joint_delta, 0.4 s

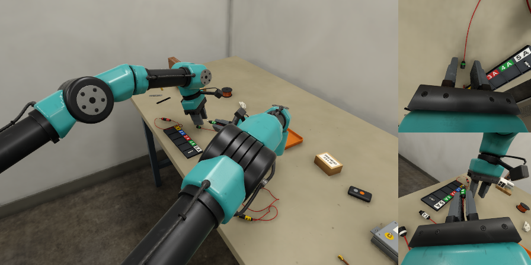R joints 2 75 40 69 84 36, 803 -39 95, -1 100 -2, 86 2 50, 9. L joints -11 77 33 -8 66 113, 867 76 49, 10 -24 -97, -98 -18 -6, 29. Camera 165 -393 600, 67 45 -59, 54 -84 -4

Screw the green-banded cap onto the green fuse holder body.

R500500500500500500491 L500506492494503503500
